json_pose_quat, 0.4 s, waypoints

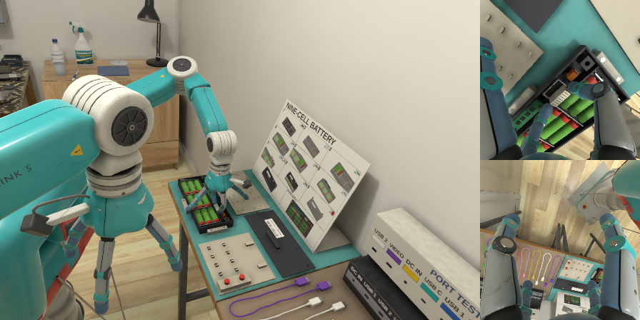R 345 -238 329, 0 0 -100, 0 100 0, 126, tips 0 -73 123, 72 0 123, 0 72 123, -72 0 123. L 438 243 33, 3 -6 -100, 45 -89 7, 34, tips 0 24 123, 96 0 109, 0 -24 123, -93 0 112. Base. Camera 484 -544 699, 1 85 -53, 99 6 11
{"right": {"position": [0.345, -0.238, 0.329], "rotation": [0.001, 0.000, -1.000, 0.000], "gripper": 0.126, "thumb": [0.000, -0.073, 0.123], "index": [0.072, 0.000, 0.123], "middle": [0.000, 0.072, 0.123], "ring": [-0.072, 0.000, 0.123]}, "left": {"position": [0.438, 0.243, 0.033], "rotation": [0.032, 0.972, 0.232, 0.006], "gripper": 0.034, "thumb": [0.000, 0.024, 0.123], "index": [0.096, 0.000, 0.109], "middle": [0.000, -0.024, 0.123], "ring": [-0.093, 0.000, 0.112]}, "base": [0.000, 0.000, 0.000]}

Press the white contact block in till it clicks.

{"right": {"rotation": [0.000, 0.000, -1.000, 0.000]}, "left": {"position": [0.438, 0.244, 0.031], "rotation": [0.033, 0.972, 0.232, 0.008], "gripper": 0.028, "thumb": [0.000, 0.019, 0.123], "middle": [0.000, -0.020, 0.123], "ring": [-0.096, 0.000, 0.109]}}
